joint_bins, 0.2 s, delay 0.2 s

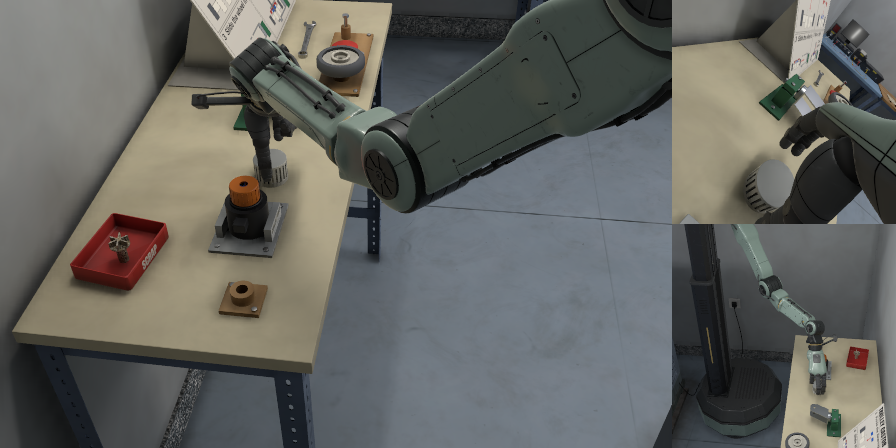R joints 48 35 54 -24 -60 43, 511 -573 896, 0 0 -100, 10 -100 0, 93, tips 19 1 149, 31 112 150, 8 114 150, -13 48 79. Torso joints 766. Camera 253 468 1657, 10 -74 -66, -99 -11 -3

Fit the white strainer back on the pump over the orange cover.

128 129 122 127 133 131 134 128 134 128 128 122 128 128 122 128 128 128 128 128
